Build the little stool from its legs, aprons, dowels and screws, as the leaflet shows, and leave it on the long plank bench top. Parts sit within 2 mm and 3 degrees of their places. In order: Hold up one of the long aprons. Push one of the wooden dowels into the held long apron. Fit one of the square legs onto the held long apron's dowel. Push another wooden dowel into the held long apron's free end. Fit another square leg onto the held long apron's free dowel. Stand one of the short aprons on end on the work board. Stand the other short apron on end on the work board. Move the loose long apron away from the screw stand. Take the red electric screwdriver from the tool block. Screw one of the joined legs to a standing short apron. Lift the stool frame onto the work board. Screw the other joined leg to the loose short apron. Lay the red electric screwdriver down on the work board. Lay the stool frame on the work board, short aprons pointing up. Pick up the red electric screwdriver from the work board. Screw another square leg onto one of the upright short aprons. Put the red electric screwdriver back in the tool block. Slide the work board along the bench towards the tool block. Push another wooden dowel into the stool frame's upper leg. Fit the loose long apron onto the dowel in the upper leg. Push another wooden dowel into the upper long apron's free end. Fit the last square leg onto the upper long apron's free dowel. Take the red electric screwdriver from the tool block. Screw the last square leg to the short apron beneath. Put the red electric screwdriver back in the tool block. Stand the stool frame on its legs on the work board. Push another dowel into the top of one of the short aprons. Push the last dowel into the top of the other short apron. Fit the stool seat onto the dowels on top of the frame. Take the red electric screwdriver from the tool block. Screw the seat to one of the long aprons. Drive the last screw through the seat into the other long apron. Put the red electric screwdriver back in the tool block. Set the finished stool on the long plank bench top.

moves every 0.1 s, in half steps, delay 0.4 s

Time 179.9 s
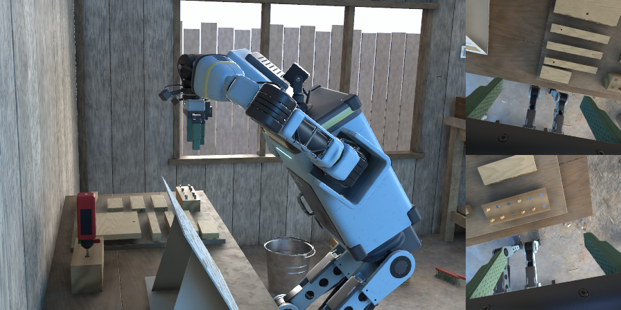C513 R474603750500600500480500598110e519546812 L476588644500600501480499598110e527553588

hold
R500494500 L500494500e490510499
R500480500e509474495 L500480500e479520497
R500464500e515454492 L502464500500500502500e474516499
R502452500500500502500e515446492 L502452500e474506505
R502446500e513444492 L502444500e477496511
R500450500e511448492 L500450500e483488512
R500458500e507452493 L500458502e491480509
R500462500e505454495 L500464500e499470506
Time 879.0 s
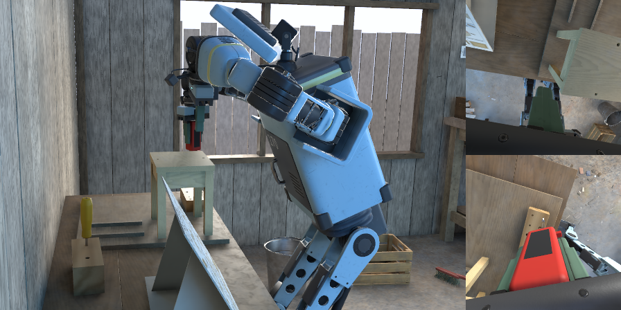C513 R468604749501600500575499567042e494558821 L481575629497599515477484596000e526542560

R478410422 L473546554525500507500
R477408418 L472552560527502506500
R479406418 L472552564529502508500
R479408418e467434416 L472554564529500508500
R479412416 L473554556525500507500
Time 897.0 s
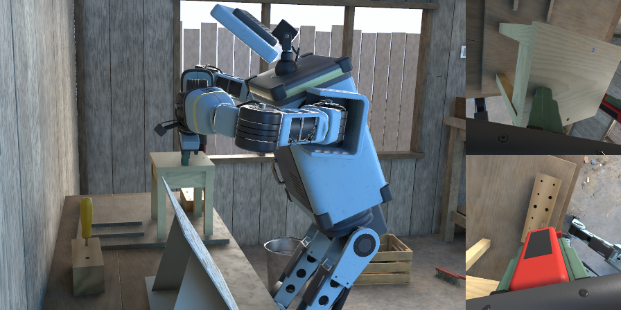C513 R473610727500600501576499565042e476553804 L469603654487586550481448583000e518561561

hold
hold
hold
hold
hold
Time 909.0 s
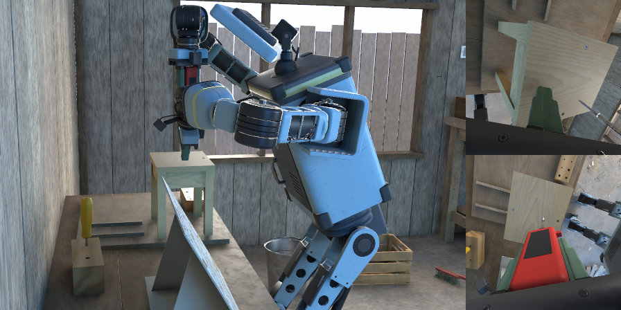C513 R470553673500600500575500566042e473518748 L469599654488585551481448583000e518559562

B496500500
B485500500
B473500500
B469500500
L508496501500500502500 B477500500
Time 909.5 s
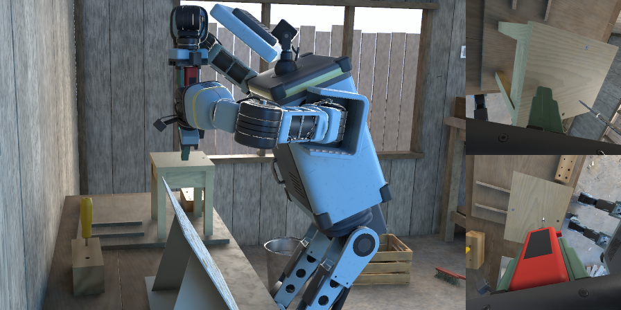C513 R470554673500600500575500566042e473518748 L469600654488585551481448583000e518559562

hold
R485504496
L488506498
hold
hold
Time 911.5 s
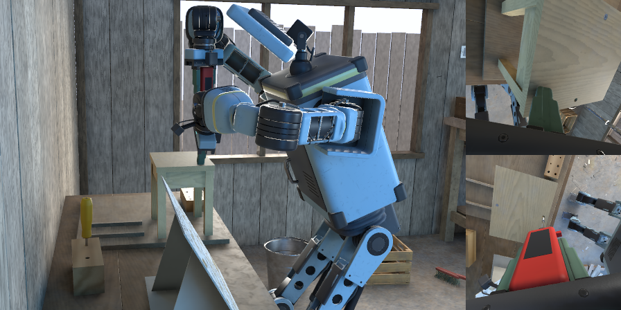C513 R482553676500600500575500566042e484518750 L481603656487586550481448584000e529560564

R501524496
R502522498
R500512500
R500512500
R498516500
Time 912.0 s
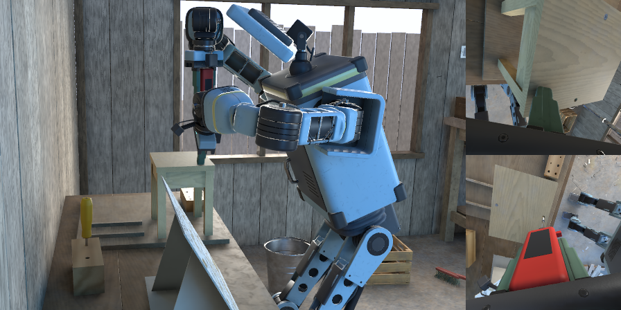C513 R482556675500600500575500566042e483518750 L481603656487586550481448584000e529561564

R498518500
R500518500
R500510498
R498502498
hold
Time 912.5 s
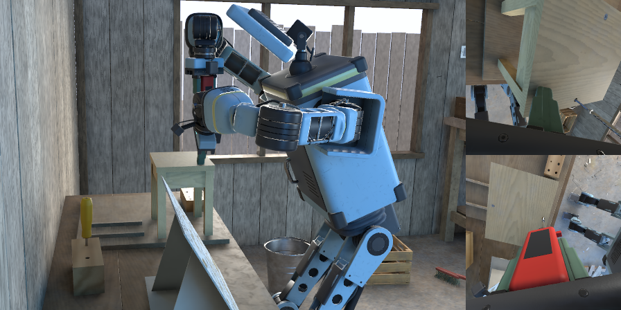C513 R482560675500600500575500566042e482521751 L481603656487586550481448584000e529561564

hold
hold
hold
hold
R498496498
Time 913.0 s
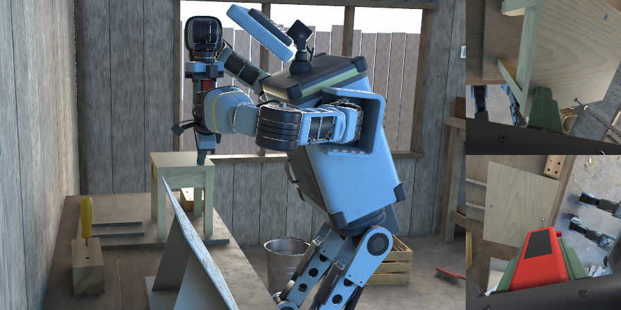C513 R482563675500600501575500566042e481522751 L481603656487586550481448584000e529561564

hold
R498498498
hold
R498500500
R498504500
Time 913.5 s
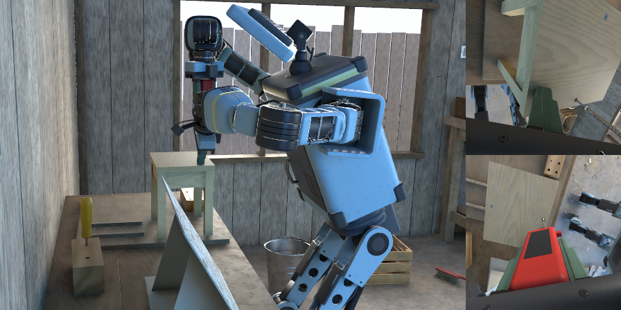C513 R482562675500600500575500566042e481522751 L481603656487586550481448584000e529561564

R498510500
R498514498
R498516498
R498522498
R498526500
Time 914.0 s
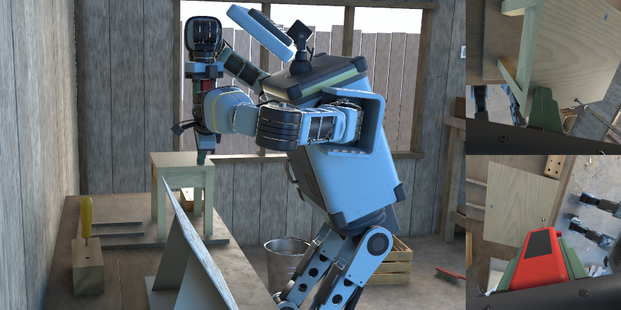C513 R482563675500600500575500566042e481522751 L481603656487586550481448584000e529561564

R498528500
R496530501
hold
R496530499
hold
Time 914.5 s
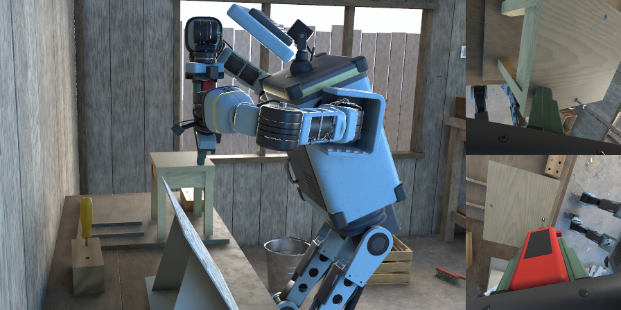C513 R482563675500600500575500566042e481522751 L481603656487586550481448584000e529561564

hold
R496530499500500500500
hold
hold
hold
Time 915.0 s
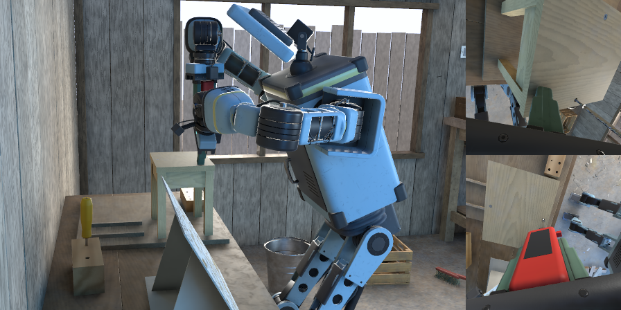C513 R482564675500600500575500566042e481522751 L481603656487586550481448584000e529561564

R496530499
hold
hold
R494530499
hold
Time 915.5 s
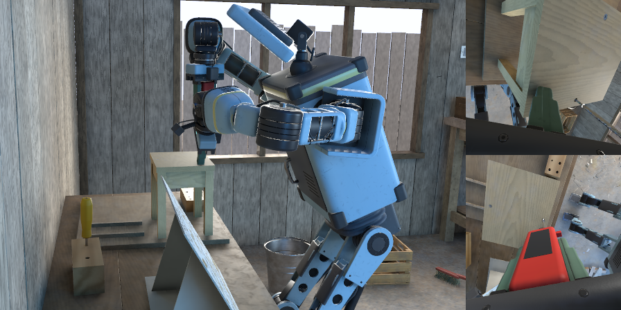C513 R482564675499600500575500567042e481523751 L481603656487586550481448584000e529561564

hold
R496530499
R496530499
hold
R494530499
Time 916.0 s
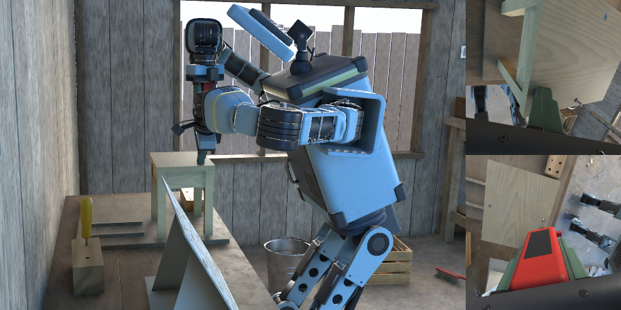C513 R482565675500600500574500567042e480523751 L481603656487586550481448584000e529561564

hold
R496530499
R496530499
R496530499
R494530499
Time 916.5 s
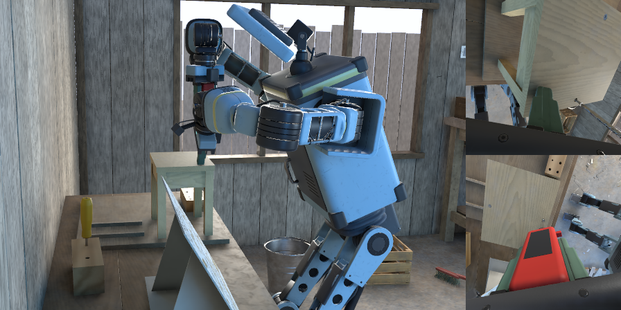C513 R482565675499600500574500567042e480523751 L481603656487586550481448584000e529561564

R494530499
R494530499
R496530499
R496530499
R496530499
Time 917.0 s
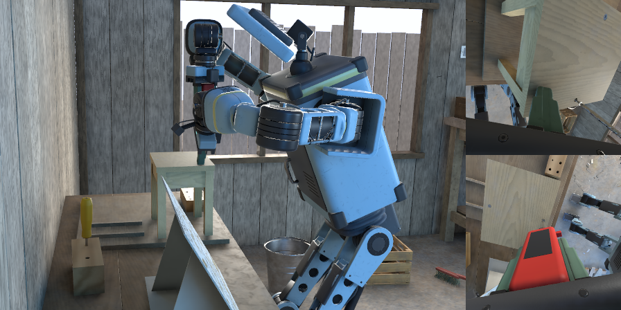C513 R482566675499600500574500567042e480523751 L481603656487586550481448584000e529561564

hold
R494532499
hold
hold
R496530499
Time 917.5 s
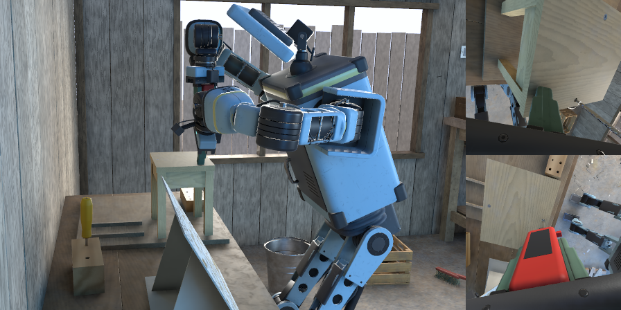C513 R482566675499600500574500567042e480523751 L481603656487586550481448584000e529561564

R496530499
R496530499
hold
R494530499
R494530499
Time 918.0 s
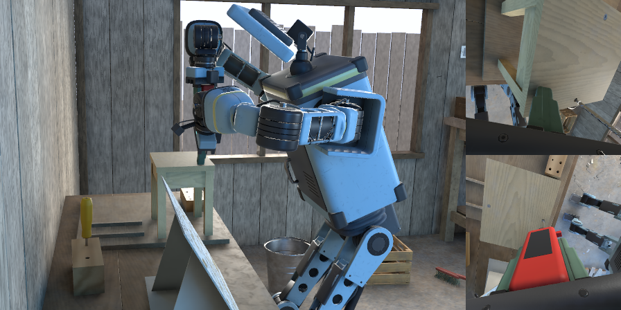C513 R482567675499600500574500567042e480524751 L481603656487586550481448584000e529561564

R496532499
hold
hold
hold
hold
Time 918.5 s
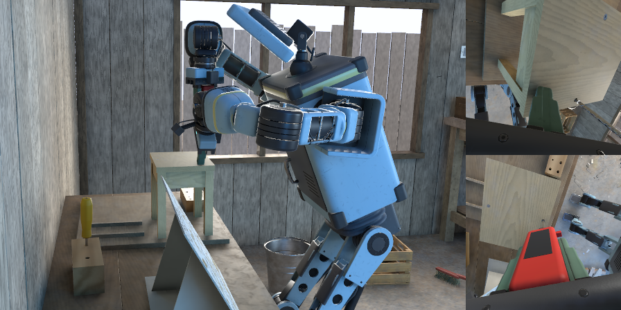C513 R482567675499600500574500567042e480524751 L481603656487586550481448584000e529561564

R494530499
R494530499
hold
R496532499
hold
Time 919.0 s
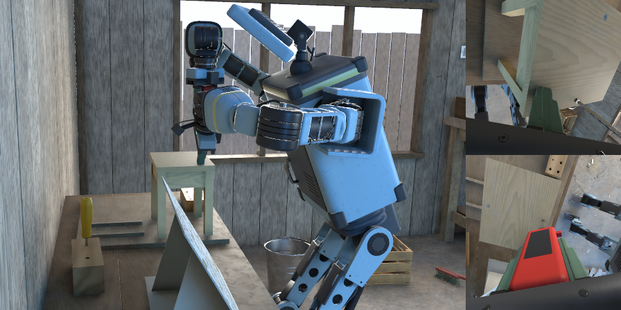C513 R482567675499600500574500567042e480524751 L481603656487586550481448584000e529561564

hold
hold
hold
R494530499
hold
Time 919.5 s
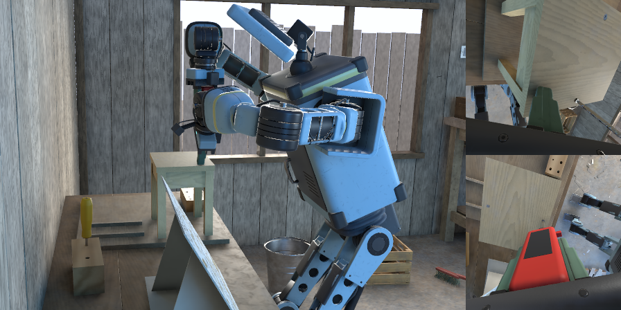C513 R482568675499600500574500567042e480524751 L481603656487586550481448584000e529561564

hold
hold
R496530499
hold
R496532499
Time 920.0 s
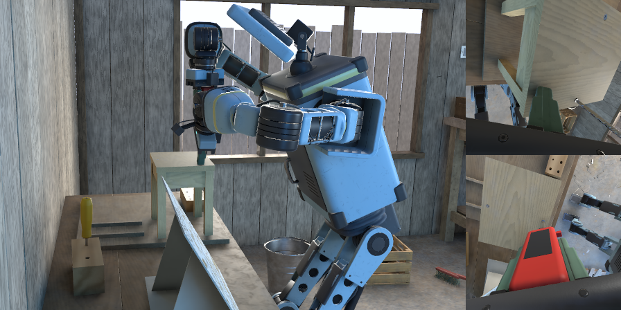C513 R482568675499600500574500568042e480524751 L481603656487586550481448584000e529561564

hold
hold
hold
hold
R494530499
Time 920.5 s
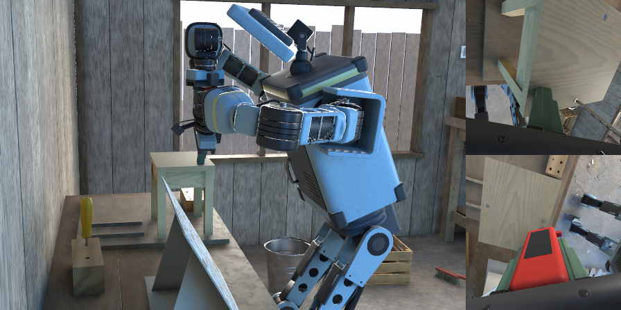C513 R482568675499600500574500568042e479524751 L481603656487586550481448584000e529561564

R494532499
hold
hold
hold
hold
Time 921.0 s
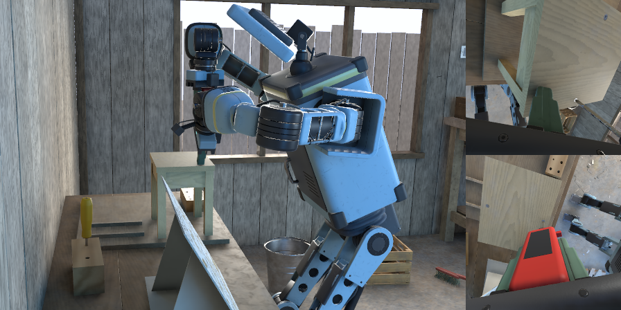C513 R482569675499600500574500568042e479525751 L481603656487586550481448584000e529561564

hold
R496532499
hold
hold
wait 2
R494504499 L500492498499500496500
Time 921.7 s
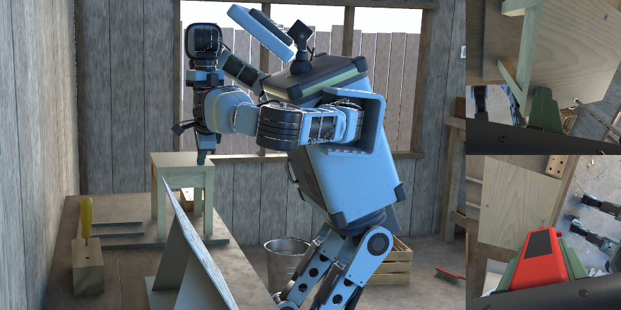C513 R482569675499600500573500568042e479525751 L481603656487586550481448584000e529561564

R490476501500506498500 L501470494502500498500
R480454517500512500500 L507450479
R467446539500516502500 L517444461
R446464564500524500500 L521454457498500502500
R426488580500532500500e501506570 L517468461
R413502592500536500500e502512574 L509484477e525490491
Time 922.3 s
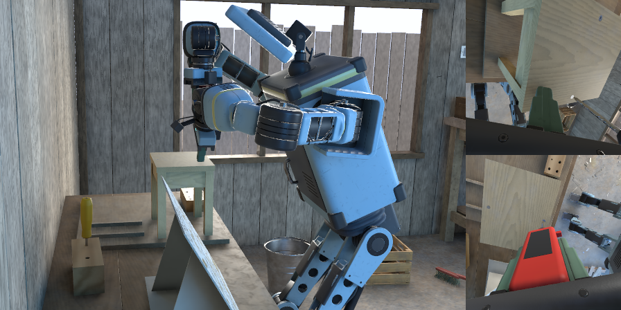C513 R481566676501600500576499566042e480525751 L481599655488585551481448583000e530560563

R413502592500536500500e503514570
R415500592500536500500e504516562
R417500592502536500500e505516554 L500504500
R417498592502536500500e506514546
R417500590500536500500e505514538
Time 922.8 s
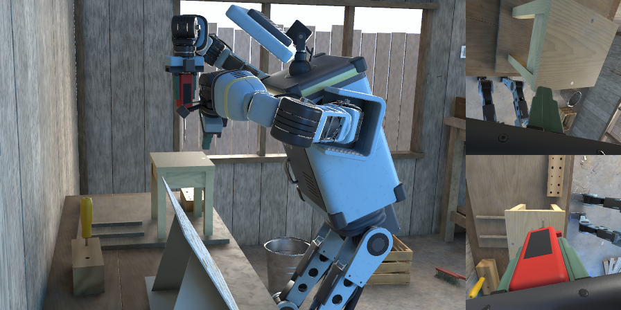C513 R463560695500600500590500543042e481524766 L485589646486585550482448583000e539556558

R415502590500538500500e502516530
R415498590500536500500e501514520
R415498590502536500500e499510508
R419502587502534500500e494512499
R431498572502530502500e495508493
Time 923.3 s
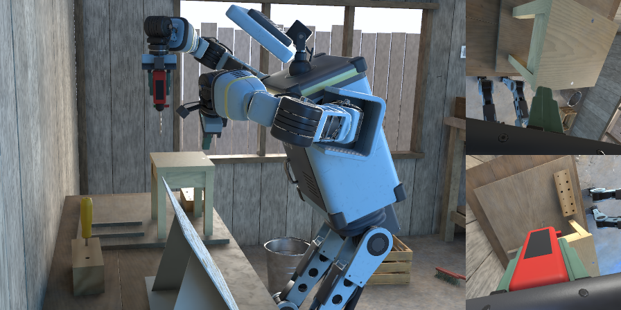C513 R441560720501600499599499511042e482528780 L485590646487586550481448584000e539556558

R447500555500524502500e494502489
R472500530500512502500
hold
hold
R499498496
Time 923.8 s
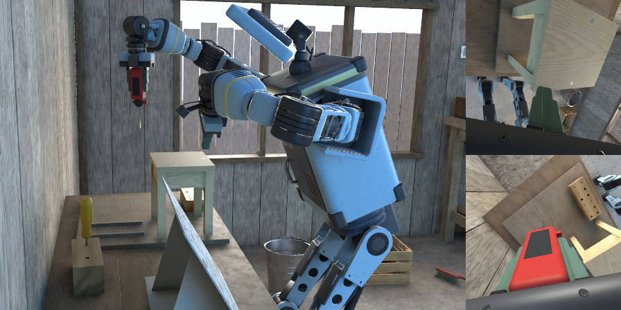C513 R420559743501600499598499479042e481531782 L484589646487586550481448584000e539556558

hold
hold
hold
hold
hold
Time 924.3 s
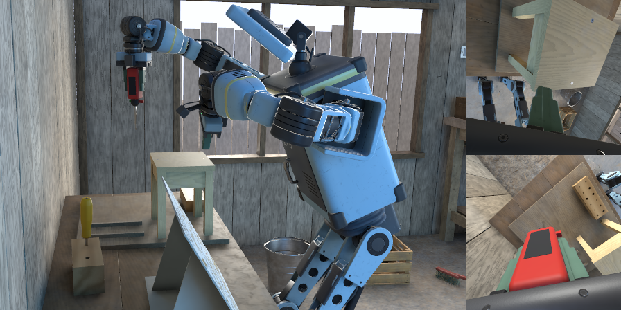C513 R418559745500600500597500476042e481531781 L485589646487586550481448584000e539556558

R502500500
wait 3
B500501500
B500503500
R500498498 B500507500
B500511500
B500515500
B500518500
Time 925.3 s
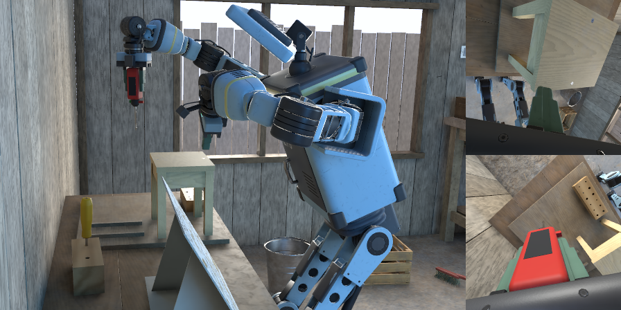C513 R418560745500600499597500476042e481531781 L485590646487586550481448584000e539556558

B500521500
B499524500
B499527500
B499530500
B500532500
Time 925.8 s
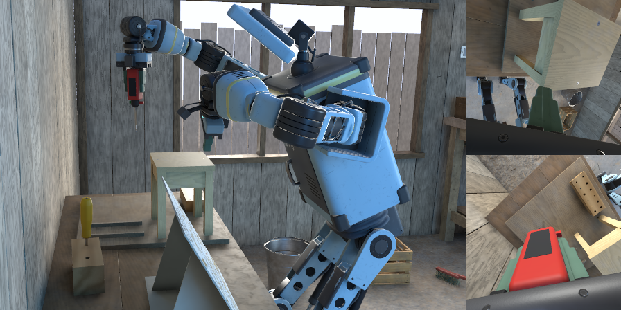C513 R419560739500600499597500476042e482531775 L486590640487586550481448584000e540556552

B500534500
B500536500
B499537500
B499538500
B499539501
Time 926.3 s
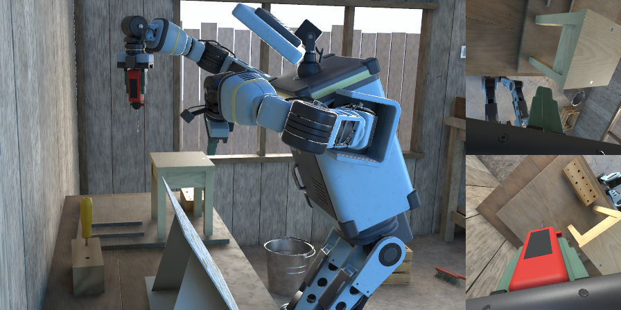C513 R423559724500600499597500476042e486531760 L489590625487586550481448584000e544556538

B499540501
B499539500
B500539500
B500538500
B499537500
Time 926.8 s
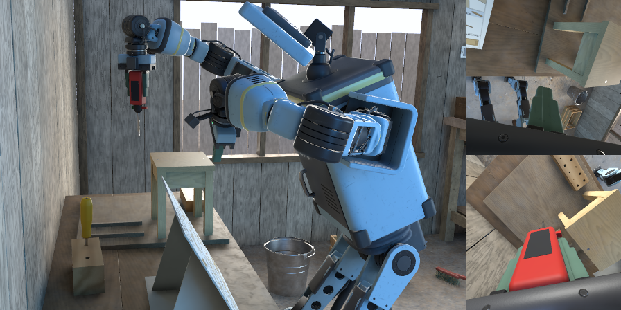C513 R427559705500600499597500477042e490531740 L494590606487586550481448584000e548556518

B499535500
B499533500
B500531500
B500529500
B500526500
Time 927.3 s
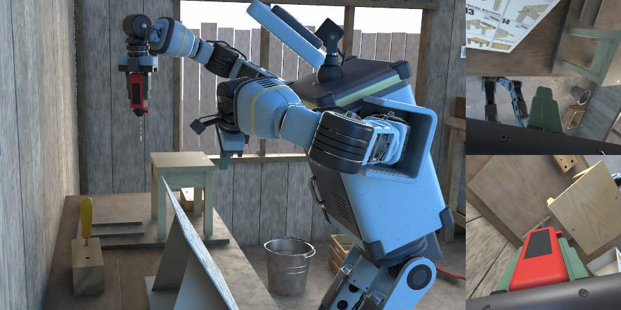C513 R432560684500600500597500477042e495531720 L499590585487586550481448583000e553556498

B499523500
B499520500
B500517500
B500513500
B500509500
